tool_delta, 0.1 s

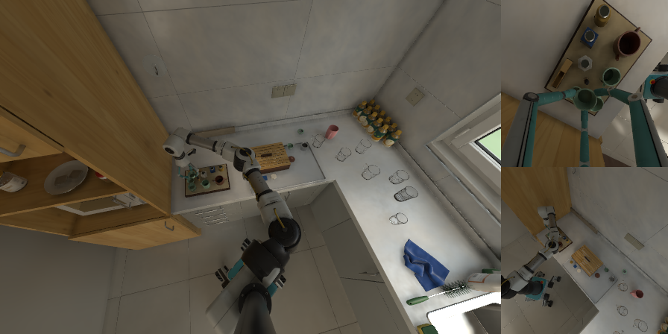R -378 942 510, 1 100 -1, 24 -1 -97, 41, tips 0 -26 199, 24 14 199, -24 14 199. Base. Head -46 59. Camera 1074, 0 86 51, 100 0 0

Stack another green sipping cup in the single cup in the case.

R467488537501499505485t500510498i486491496m513492496 B500500500
